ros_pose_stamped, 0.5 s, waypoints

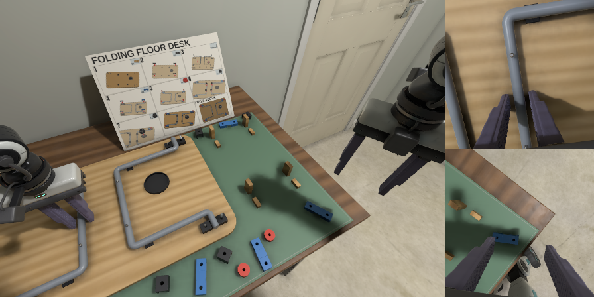R 360 -341 163, 1 0 -100, -68 -73 0, 78. L 415 303 37, 0 0 -100, -31 95 0, 30. Base. Camera 148 -11 539, 66 -10 -74, -14 -99 0
right_pose: {position: {x: 0.3601, y: -0.3406, z: 0.1627}, orientation: {x: -0.930, y: 0.367, z: -0.003, w: 0.000}}
right_gripper: {position: 0.0783}
left_pose: {position: {x: 0.4150, y: 0.3031, z: 0.0368}, orientation: {x: 0.158, y: -0.987, z: -0.001, w: 0.002}}
left_gripper: {position: 0.0300}
base: {forward: 0.0000, left: 0.0000, turn_left: 0.000}

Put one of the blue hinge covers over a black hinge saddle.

right_pose: {position: {x: 0.3797, y: -0.3435, z: 0.1628}, orientation: {x: -0.912, y: 0.411, z: -0.002, w: 0.000}}
right_gripper: {position: 0.0383}
left_pose: {position: {x: 0.4139, y: 0.3013, z: 0.0896}, orientation: {x: 0.157, y: -0.988, z: -0.003, w: -0.002}}
left_gripper: {position: 0.0700}
base: {forward: 0.0001, left: 0.0000, turn_left: 0.000}
